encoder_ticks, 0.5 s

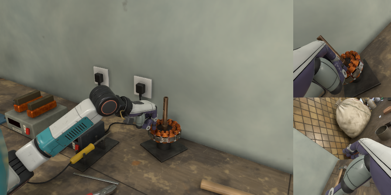R joints 41 21 -50 137 -7 -74 134, 489 68 230, 47 88 -9, 87 -48 -11, 93, tips 15 -10 122, 21 103 119, 4 105 123, -13 105 119, -28 101 98. L joints -8 52 44 108 47 -65 15, 454 606 120, 34 9 -94, -84 -41 -34, 0, tips 21 -45 80, 18 -50 119, 6 -36 87, -9 -31 78, -20 -33 71. Torso joints 328. Camera 257 -107 586, 21 88 -43, 97 -23 1
2514,2283,1481,3609,1972,1211,3578,93,15,-10,122,21,103,119,4,105,123,-13,105,119,-28,101,98,1953,2643,2549,3278,2583,1307,2219,0,21,-45,80,18,-50,119,6,-36,87,-9,-31,78,-20,-33,71,328

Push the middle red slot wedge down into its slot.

2515,2282,1480,3607,1972,1211,3578,93,15,-10,122,21,103,119,4,105,123,-13,105,119,-28,101,98,1941,2610,2535,3274,2564,1339,2207,0,21,-45,80,18,-49,119,7,-36,87,-9,-31,78,-19,-32,71,328
